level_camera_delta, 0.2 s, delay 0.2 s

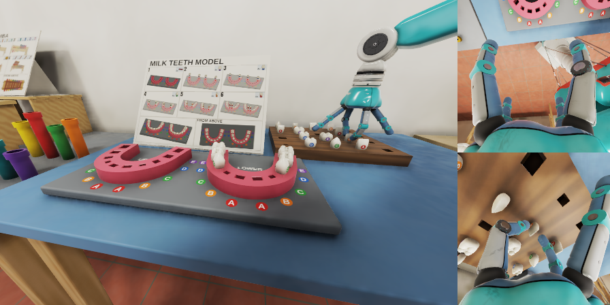R 353 125 430, -1 100 0, -18 0 -98, 24, tips 0 -18 123, 96 0 108, 0 19 123, -96 0 109. L -229 -116 139, 0 100 0, 88 0 48, 126, tips 0 73 123, 73 0 123, 0 -73 123, -73 0 123. Base. Head -29 23. Camera 975, 0 39 92, 100 0 0

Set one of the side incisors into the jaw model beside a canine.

R500506500500500500488t500506500i500500500m500493500r500500500 L500500500500500500500 B500500500
